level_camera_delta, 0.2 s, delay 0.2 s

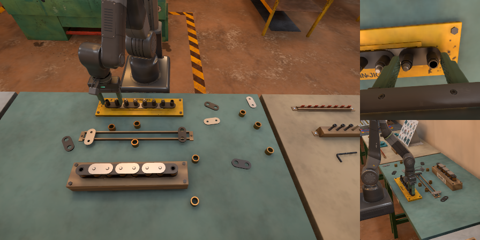R -268 581 523, 0 100 0, -100 0 -4, 65. Base. Camera 626, 4 80 60, 100 -5 0

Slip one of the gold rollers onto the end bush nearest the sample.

R505464499500500500500 B500500500
